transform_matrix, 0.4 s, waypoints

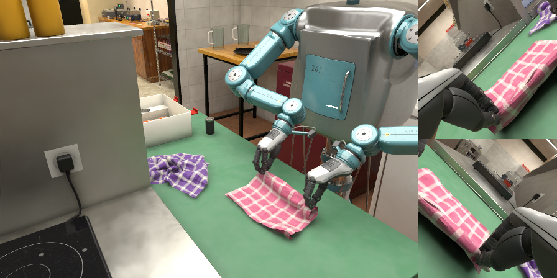R 407 30 52, 26 3 -97, 96 11 26, 0, tips 13 37 125, 17 49 125, 5 49 125. L 407 230 52, 26 -3 -97, -96 11 -26, 0, tips 15 -38 125, 21 -51 126, 5 -50 125. Base. Camera 999 710 601, -45 -78 -44, -86 51 -3
right matrix: -0.110 0.961 0.256 0.407 0.994 0.106 0.030 0.030 0.002 0.257 -0.966 0.052; gripper: 0.000; thumb: 0.013 0.037 0.125; index: 0.017 0.049 0.125; middle: 0.005 0.049 0.125
left matrix: -0.112 -0.960 0.257 0.407 -0.994 0.107 -0.031 0.230 0.003 -0.259 -0.966 0.052; gripper: 0.000; thumb: 0.015 -0.038 0.125; index: 0.021 -0.051 0.126; middle: 0.005 -0.050 0.125
base: 0.000 0.000 0.000

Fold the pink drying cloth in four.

right matrix: -0.125 0.963 0.239 0.380 0.992 0.120 0.036 0.030 0.006 0.242 -0.970 0.025; gripper: 0.001; thumb: 0.018 0.062 0.116; index: 0.020 0.034 0.119; middle: 0.005 0.044 0.122
left matrix: -0.124 -0.962 0.242 0.380 -0.992 0.120 -0.032 0.231 0.001 -0.244 -0.970 0.024; thumb: 0.018 -0.062 0.116; index: 0.019 -0.035 0.119; middle: 0.005 -0.044 0.122
